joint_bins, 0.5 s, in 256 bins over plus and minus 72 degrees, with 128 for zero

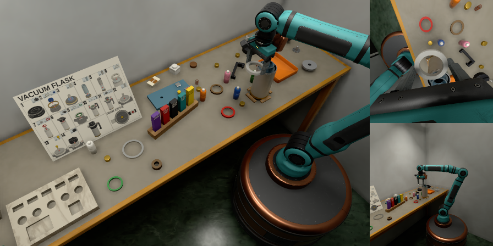R joints -30 -26 116 1 90 112, 348 166 236, 0 1 -100, 99 12 0, 78. Camera -294 839 1017, 53 -28 -80, -46 -89 1

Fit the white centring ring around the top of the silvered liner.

151 126 131 128 127 105 171
